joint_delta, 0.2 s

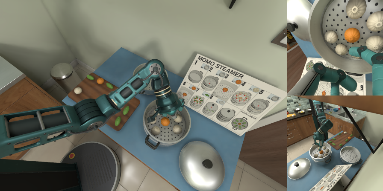R joints -8 46 64 -57 -105 -79, 655 -50 192, 30 -26 -92, 26 95 -19, 57, tips 0 29 106, 35 20 152, -36 21 153. Torso joints 706. Base. Camera 437 -174 739, 23 44 -87, 90 -44 1

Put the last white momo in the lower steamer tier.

R471428637549441650500i500500500m500500500 B500500500
